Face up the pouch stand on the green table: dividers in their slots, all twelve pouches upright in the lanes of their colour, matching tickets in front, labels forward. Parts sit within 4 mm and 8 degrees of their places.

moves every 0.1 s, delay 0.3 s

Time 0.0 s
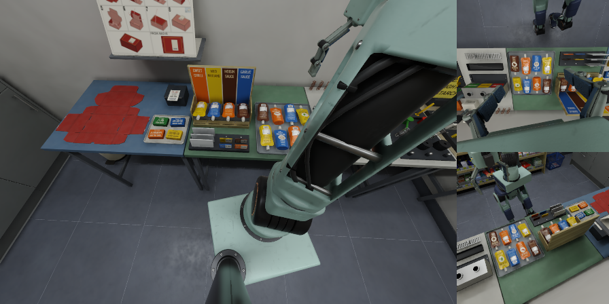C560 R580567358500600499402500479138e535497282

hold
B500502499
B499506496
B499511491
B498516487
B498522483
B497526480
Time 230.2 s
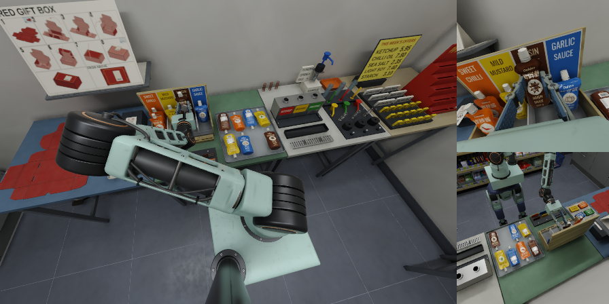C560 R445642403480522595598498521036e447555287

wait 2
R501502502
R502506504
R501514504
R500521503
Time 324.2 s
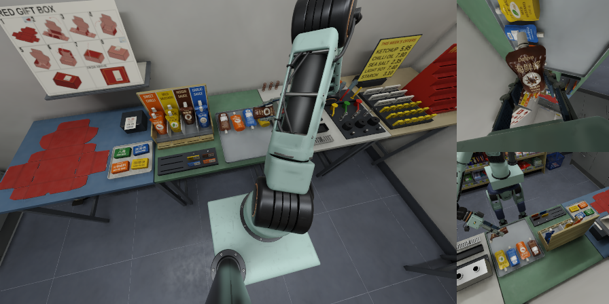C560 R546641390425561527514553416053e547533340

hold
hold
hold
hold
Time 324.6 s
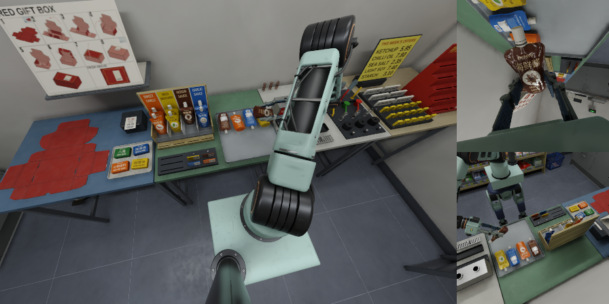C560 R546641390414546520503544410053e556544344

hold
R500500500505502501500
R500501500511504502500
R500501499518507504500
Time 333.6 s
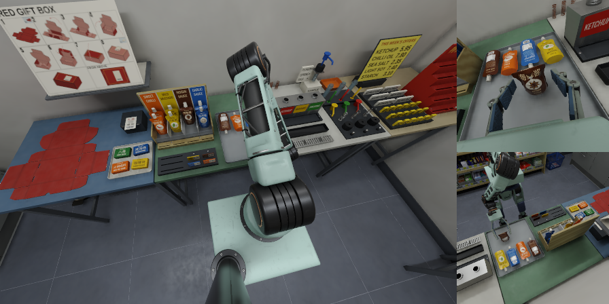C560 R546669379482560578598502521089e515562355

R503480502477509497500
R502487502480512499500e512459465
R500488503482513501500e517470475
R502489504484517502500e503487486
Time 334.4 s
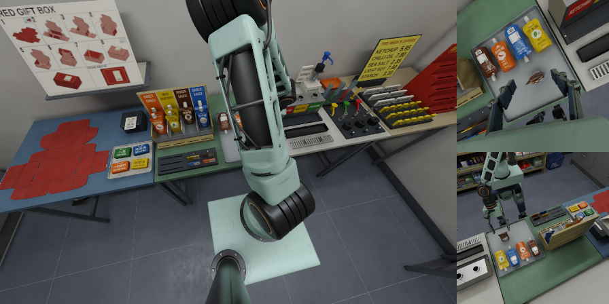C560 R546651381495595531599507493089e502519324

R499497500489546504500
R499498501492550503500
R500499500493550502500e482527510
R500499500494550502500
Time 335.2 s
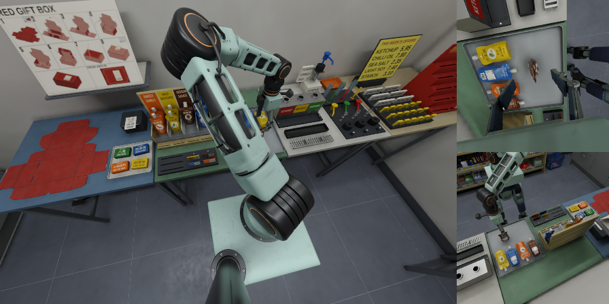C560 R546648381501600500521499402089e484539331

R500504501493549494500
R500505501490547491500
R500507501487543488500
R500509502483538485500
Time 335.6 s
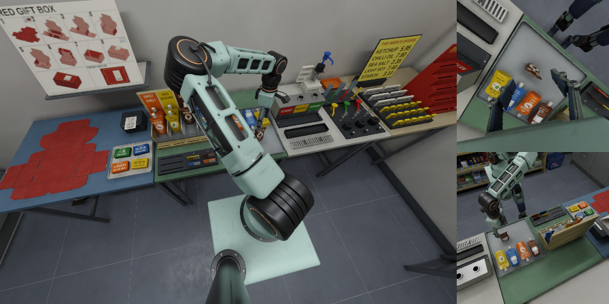C560 R546648382503599489448493415089e479550335

R500508502484531487500
R500506501488521491500
R500503499493512495500
R500502500497505498500
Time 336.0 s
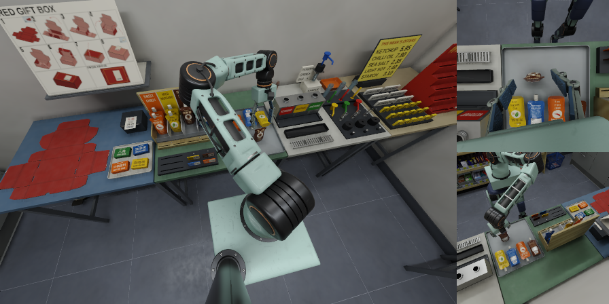C560 R546651382509593464407495463089e481567342

hold
hold
hold
R500505500496500499500
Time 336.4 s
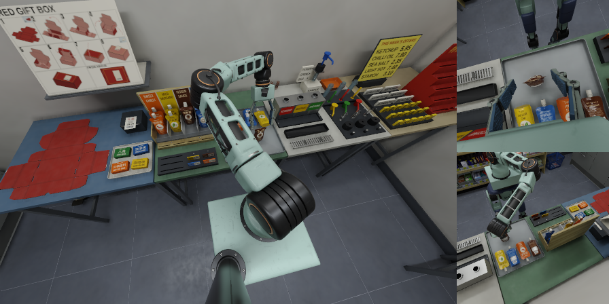C560 R546653383509588453402499479089e486575347

R500512501492500498500
R500521502486500497500
R500527502482500496500
R501529501484500496500
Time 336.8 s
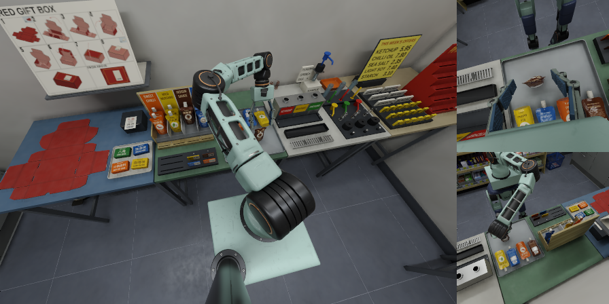C560 R546654383510586450402499479089e487576348

R501526500489501498500
R500522500495501500500
R500519500499500500500
R499513500
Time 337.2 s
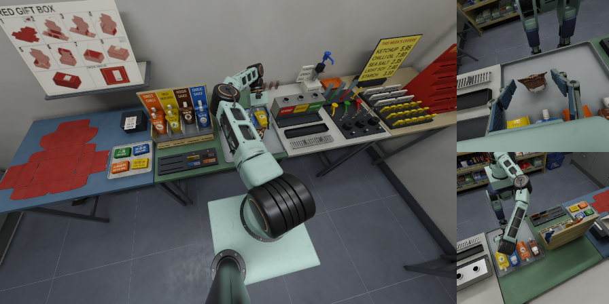C560 R546665383515571431402500479089e499591354

R500508500501500500460
hold
R500501500
hold
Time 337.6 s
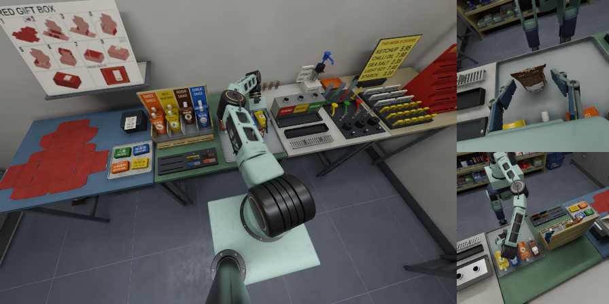C560 R546672383515569429402500479089e505598355

hold
hold
hold
R500496500501500500500
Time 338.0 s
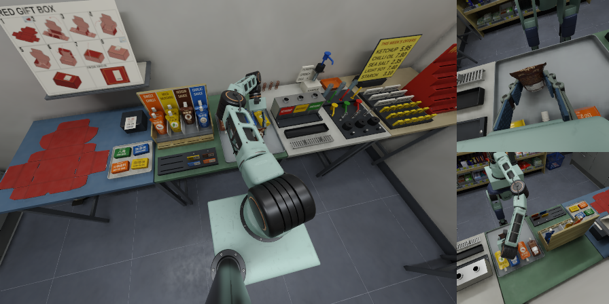C560 R546673383515569429402500479050e504598355

R500491500502500501500
R500484500505500501500
R501481499509500502500
R501483498515500503500
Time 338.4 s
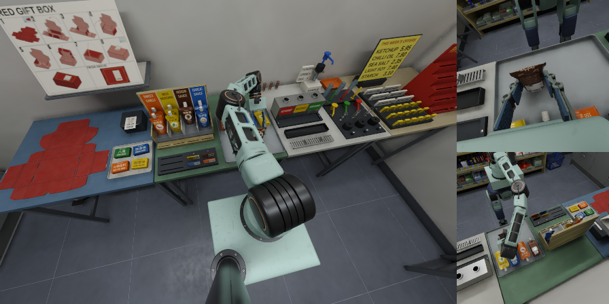C560 R546672383514570430402499479050e504597355

R502489497520500504500
R503492496523500505500
R504494496525500505500e469468480
R504495495525500505500
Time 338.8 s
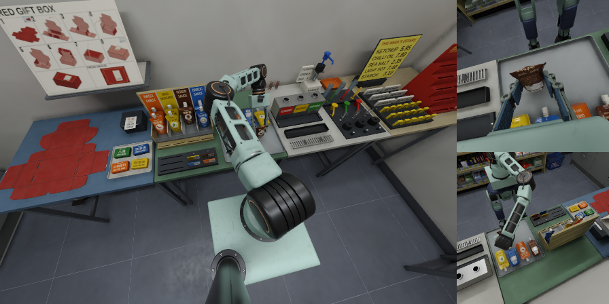C560 R546665383511582444402499480050e494587352

R504494495526500505500
R504494495525500505500
R504494494525500505500e494469486
R504495495525500505500e498472489
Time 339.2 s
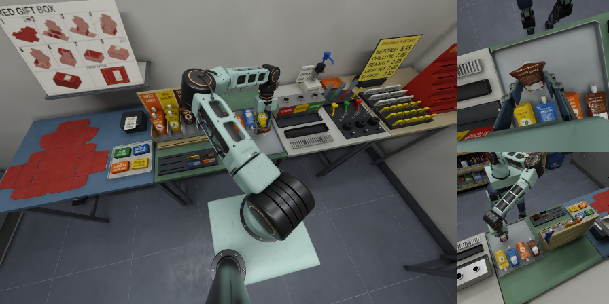C560 R548663381503598480402499479050e480572343

R503496495524500505500e504477494
R502500496523500505500e508483499
R502502498522500505500e511495506
R500504499521500505500
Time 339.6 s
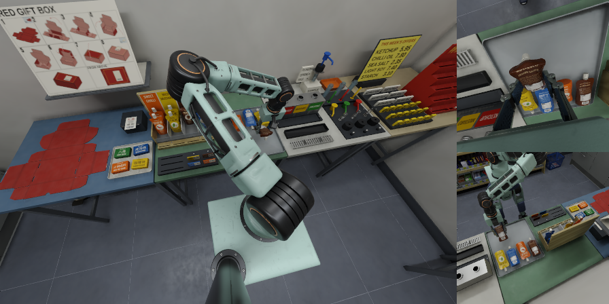C560 R549661379495598519402499479050e477558337

R500505499521500504500
R501504499522500504500e520520520
R501504499522500505500e525528524
R501504500521500505500e530531525
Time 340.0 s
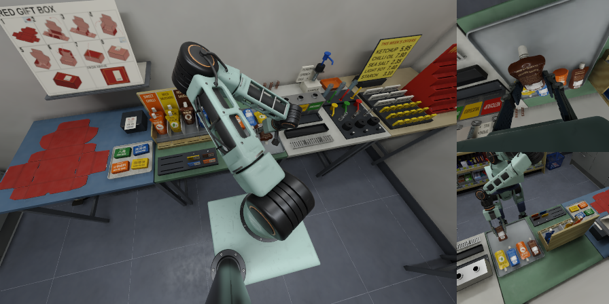C560 R549662378488586550402499479050e482555339

R501503500520500504500e532535522
R501503499516500503500
R501502499511500503500
hold
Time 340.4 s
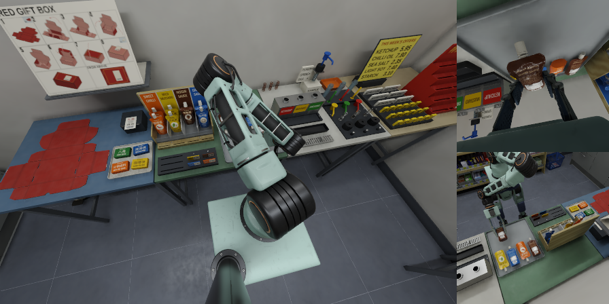C560 R550664377484565575402500479050e492566349

R500500499
R499499500501499500500
hold
R500500500500500500500
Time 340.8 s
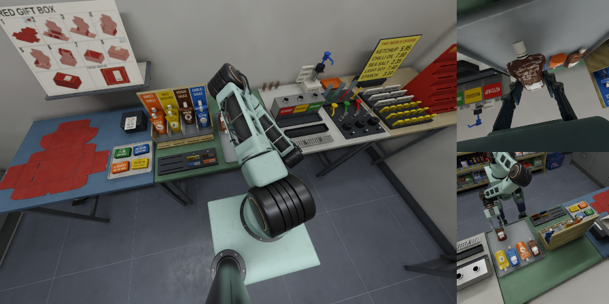C560 R550665377483553583402500479050e501575354

hold
hold
hold
R500503500498500500500
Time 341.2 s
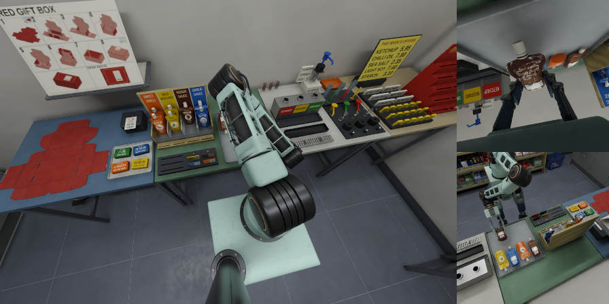C560 R550665377482553583402501479050e501575354

R500507500497500499500
R500512500494500499500
R500516500492500498500
R500516502492500498500
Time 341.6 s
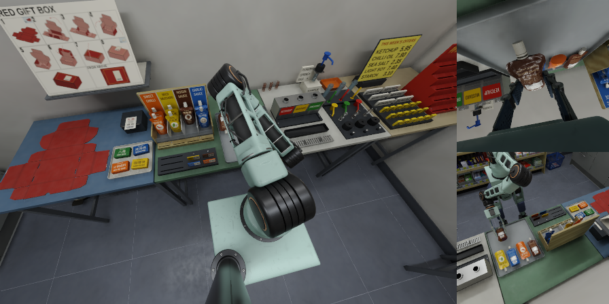C560 R550666377482555582402500479050e501575354

R500515502493500498500
R499514503494500499500e491502497
R499513504496501499500
R499510505497501499500
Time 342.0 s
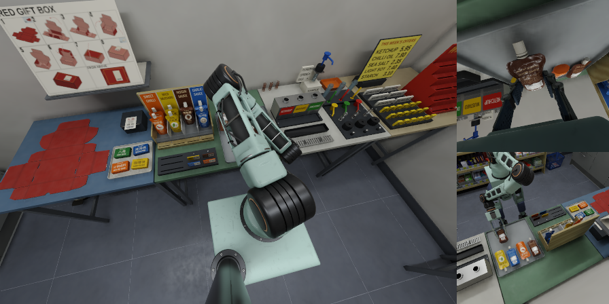C560 R550673377484564575402500478050e498575353

R499509505
R499509506499500500500
R499508506499500500505
R499506505
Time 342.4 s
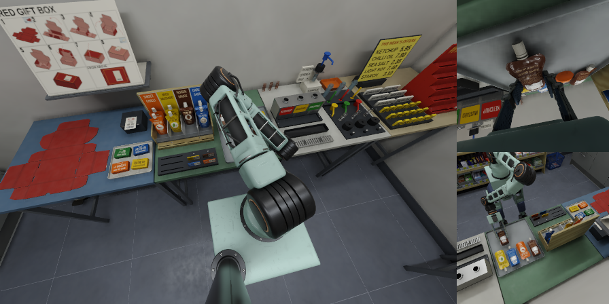C560 R550678379485568572402500479050e495576352

R499504503499500499512
R499502502
R499500501500500500500
hold
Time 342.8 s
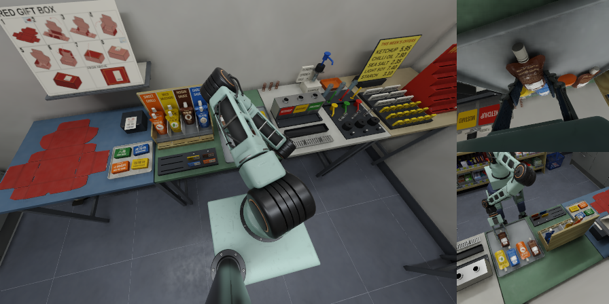C560 R549682382485569571402500479057e495577352

R501500499500500500503
hold
R500500500500500500512
hold
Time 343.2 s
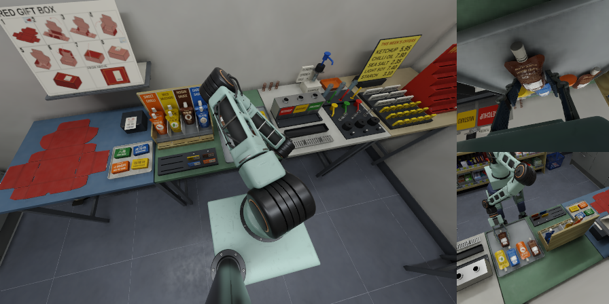C560 R549682382485569570402500479066e494577352

hold
hold
R500499500
R500495499498500500500
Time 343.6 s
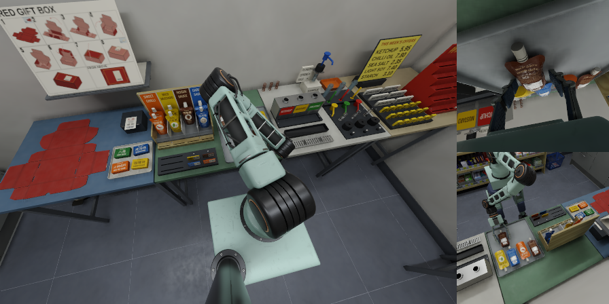C560 R549682382485569570402501479080e495577352

R500489498495500499500e492486494
R501482495490500498500e486472489
R501476491484500497500e483458482
R503473484476500495500e479450474
R504473477471499494500e477458472
